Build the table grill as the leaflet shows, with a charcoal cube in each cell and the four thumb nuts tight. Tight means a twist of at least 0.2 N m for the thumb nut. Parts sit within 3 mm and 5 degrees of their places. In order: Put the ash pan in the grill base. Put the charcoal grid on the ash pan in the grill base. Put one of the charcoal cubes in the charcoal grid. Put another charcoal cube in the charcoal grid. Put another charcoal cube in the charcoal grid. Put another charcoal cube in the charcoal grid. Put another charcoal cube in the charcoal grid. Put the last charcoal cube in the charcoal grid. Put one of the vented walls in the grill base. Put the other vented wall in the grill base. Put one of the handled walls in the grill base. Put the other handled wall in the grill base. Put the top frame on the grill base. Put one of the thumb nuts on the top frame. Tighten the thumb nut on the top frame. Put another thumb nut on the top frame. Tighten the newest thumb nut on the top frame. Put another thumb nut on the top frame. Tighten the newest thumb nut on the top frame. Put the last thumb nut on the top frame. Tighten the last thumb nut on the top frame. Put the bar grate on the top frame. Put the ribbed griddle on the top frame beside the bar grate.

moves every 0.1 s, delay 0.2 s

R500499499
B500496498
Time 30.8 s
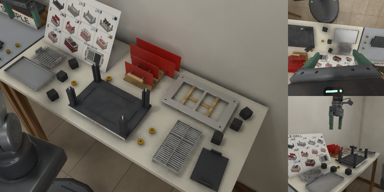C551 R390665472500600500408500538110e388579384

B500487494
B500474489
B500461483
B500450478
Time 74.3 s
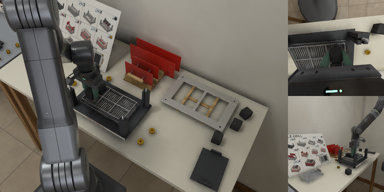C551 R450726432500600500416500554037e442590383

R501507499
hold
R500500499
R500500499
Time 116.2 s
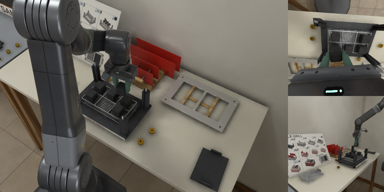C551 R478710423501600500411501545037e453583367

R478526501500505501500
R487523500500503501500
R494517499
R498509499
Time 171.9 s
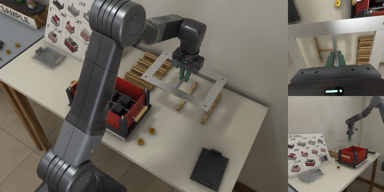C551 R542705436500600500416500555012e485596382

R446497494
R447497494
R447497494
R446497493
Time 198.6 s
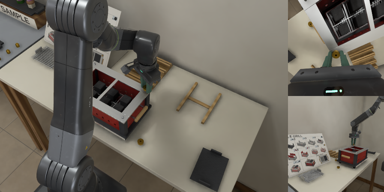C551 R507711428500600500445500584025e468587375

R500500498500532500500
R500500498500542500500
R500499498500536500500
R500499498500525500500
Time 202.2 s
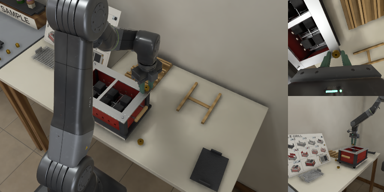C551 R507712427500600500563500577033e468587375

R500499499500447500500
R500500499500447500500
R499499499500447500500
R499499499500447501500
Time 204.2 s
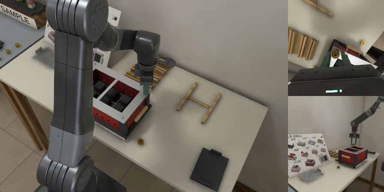C551 R507711427500600500517500401033e468587375

R500500499500449500500
R499500499500460500500
R499499499500474500500
R500499499500487500500
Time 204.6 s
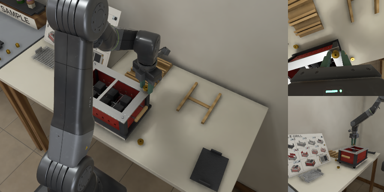C551 R507712427500600500577500437033e468587375

hold
hold
hold
R499499499500509500467
R499499499500520500500
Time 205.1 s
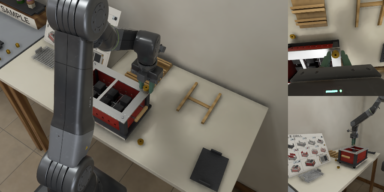C551 R507712427500600500584500446033e468587375

R499499499500534500500
R500500499500546500500
R500500499500552500500
R500500498500553499500
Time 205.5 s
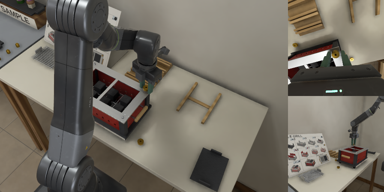C551 R507711427500600500558500418028e468587375

R500500498500553499500
R500500498500553500500
R500500498500553500500
R500500498500551500500
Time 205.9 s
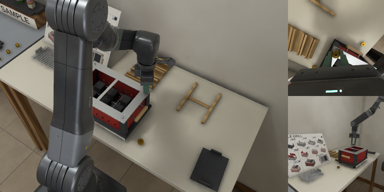C551 R506711428500600500482500402024e468587375

R500500497500538500500
R500500497500525500500
R500500497499519500500
R500500497499518500500
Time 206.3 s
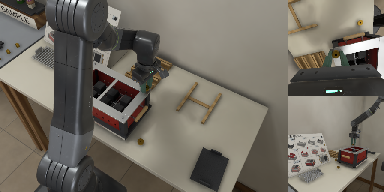C551 R507712428500600501426500432024e468587375

R500500497500517500500
R500500497500519500500
R500500497499532500500
R500500497499546500500
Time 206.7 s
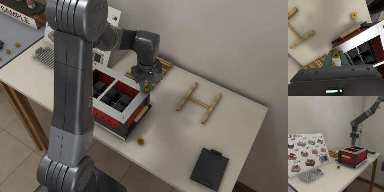C551 R507712428500600501412500452024e468587375

R500500497500552500500
R500500497500553500500
R500500497500553501500
R500500497500553501500
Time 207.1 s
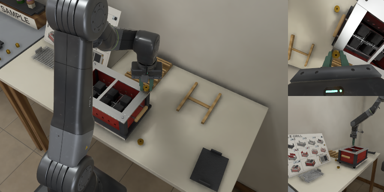C551 R507712428500600501402500521024e468587375

R500500497500553501500
R500500497499553500500
R499500497499553500500
R499500498500553500500
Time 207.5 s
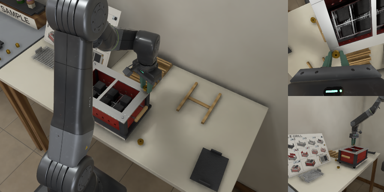C551 R507712428500600501446500584024e468587375

R499500498500553500500
R499500498500551500500
R499500498500538500500
R500500498500525500500
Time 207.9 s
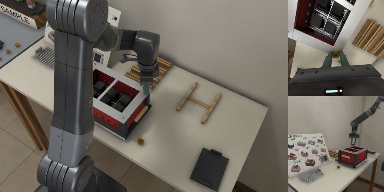C551 R507712428500600500523500597024e468587375

R500500498500519500500
R500500498500517500500
R499500498500517500500
R499500498500520500500
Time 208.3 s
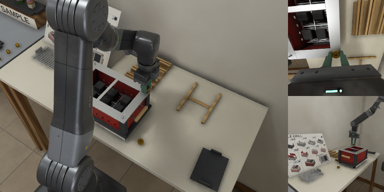C551 R507712428500600500558500581024e468587375

R499500498500532500500
R500500498500543500500
R500500498500537500500
R500500498500525500500
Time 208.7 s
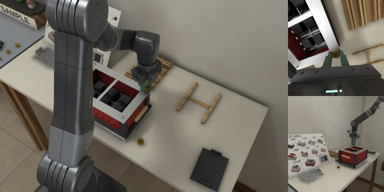C551 R507712428500600500586500552024e468587375

R500500498500519500500
R500500498500518500500
R500500498500517500500
R500500498500516500500
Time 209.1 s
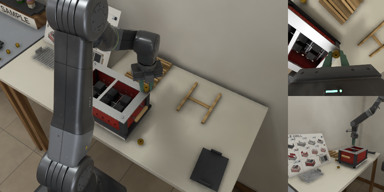C551 R507712428500600500599500515024e468587375

R500500498500513500500
R500500498500509500500
R500500498500507500500
R500500498500507500500
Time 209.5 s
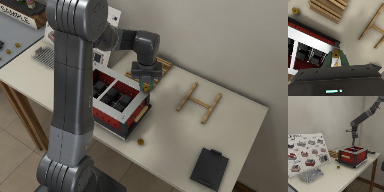C551 R507712428500600500600500493024e468587375

R500500498500507500500
R500500498500506500500
hold
R500500498500501500500
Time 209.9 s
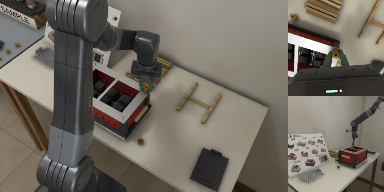C551 R507712428500600500599500484024e468587375

hold
hold
R500499498500490500510
R500499498500479500508
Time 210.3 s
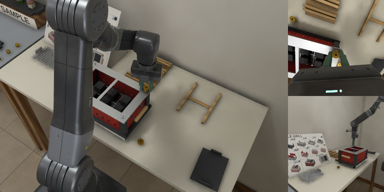C551 R507712428500600500598500480024e468587375

R500500498500465500500
R500499499500453500500
R500499499500448500500
R500499499500447500500
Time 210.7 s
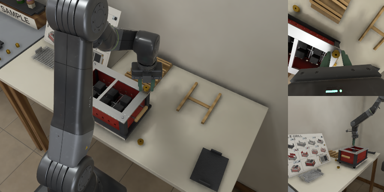C551 R507712427500600500598500519033e468587375

R499500499500447500500
R499500499500447500500
R500499499500447501500
R500499499500447501500
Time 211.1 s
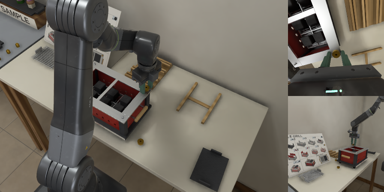C551 R507712427500600500555500583032e468587375

R500500499500447500500
R499500500500447500500
R499499500500447500500
R500499499500447500500
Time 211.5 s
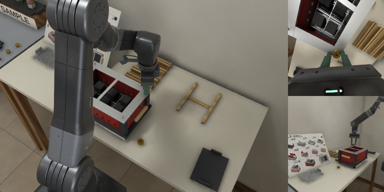C551 R507712427500600500489500599032e468587375

R500499498500447500500
R500499499500447500500
R499499499500447500500
R499500499500447500500
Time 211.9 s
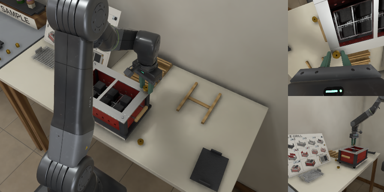C551 R507712427500600500415500553032e468587375

R500500499500447500500
R500499499500447500500
R500499499500447500500
R499499499501447500500
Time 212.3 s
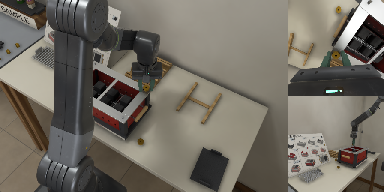C551 R507712427500600500403500476032e468588375

R499500499501447500500
R500499499500447500500
R500499499500447500500
R500500499500447500500
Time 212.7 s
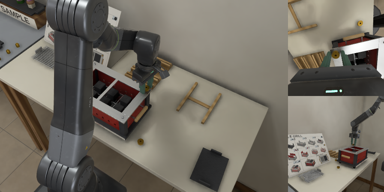C551 R507712427500600500441500419032e468587375

R500500499500447500500
R499499499500447500500
R499499499500447500500
R500499499500449500500
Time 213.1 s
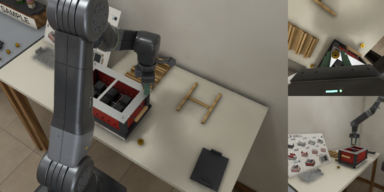C551 R507712427500600500526500404032e468588375

R500500499501460500500
R500500499501473500500
R499499499500487500500
R499499499500496500500
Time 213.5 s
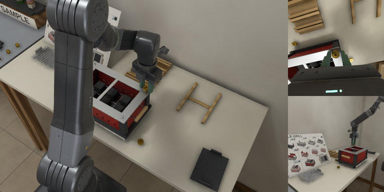C551 R507712427500600500580500440032e468587375

hold
hold
R500499499500509500467
R500499499500520500500
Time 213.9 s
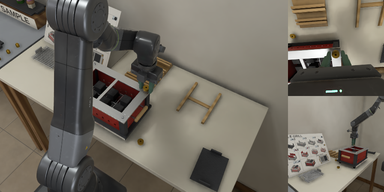C551 R507712427500600500585500447032e468587375

R500499499500535500500
R500500499500547500500
R500500498500552500500
R500500498500553500500
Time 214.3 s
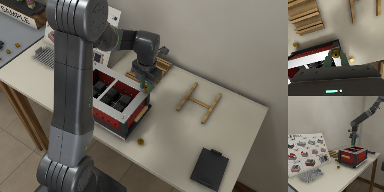C551 R506712428500600500558500419025e468587375

R500500498500553500500
R501500498500553500500
R501500498500553500500
R501500498499553500500
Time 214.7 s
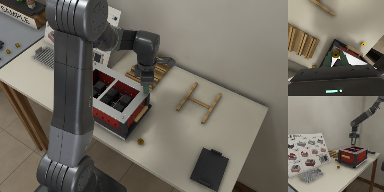C551 R506712428500600500483500402025e468587375

R501500497499554500500
R500500497500554500500
R500500497500553500500
R500500497499553500500
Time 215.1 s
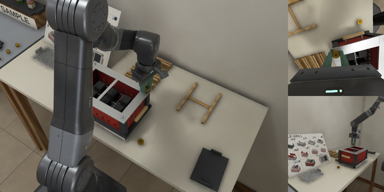C551 R506712428500600500423500436025e468587375

R500500497499553500500
R500500497500553500500
R500500497500553500500
R500500497500553500500
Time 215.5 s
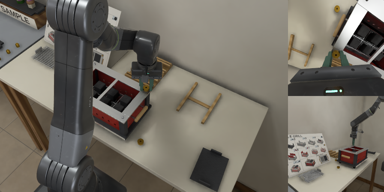C551 R507712428500600500402500520025e468587375

R500500497500554501500
R499500497500554501500
R499500497500553500500
R499500497500553500500
